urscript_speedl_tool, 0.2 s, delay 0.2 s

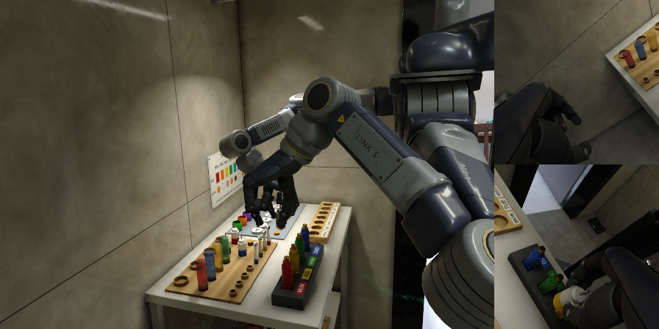R 71 359 919, 0 100 0, 100 0 9, 19, tips 15 29 124, 25 63 125, 6 63 125, -10 43 56, -22 42 51. L 27 243 594, 0 100 0, 93 0 -37, 14, tips 15 -27 124, 15 -67 126, 6 -44 74, -10 -40 66, -21 -39 60. Base. Camera 545, -1 23 97, 100 6 0

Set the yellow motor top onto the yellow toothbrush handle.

speedl(in_tool([-0.095, 0.001, 0.064, 0.00, -0.04, -0.92]), a=5) # right
rq_move(244) # right
set_thumb([0.000, 0.000, 0.000]) # right
set_index([0.000, 0.000, 0.000]) # right
set_middle([0.000, 0.000, 0.000]) # right
set_ring([0.000, 0.000, 0.000]) # right
set_little([0.000, 0.000, 0.000]) # right
speedl(in_tool([0.000, 0.000, 0.000, 0.00, 0.00, 0.00]), a=5) # left
rq_move(218) # left
set_thumb([0.000, 0.000, 0.000]) # left
set_index([0.000, 0.000, 0.000]) # left
set_middle([0.000, 0.000, 0.000]) # left
set_ring([0.000, 0.000, 0.000]) # left
set_little([0.000, 0.000, 0.000]) # left
set_base([0.000, 0.000, 0.00])
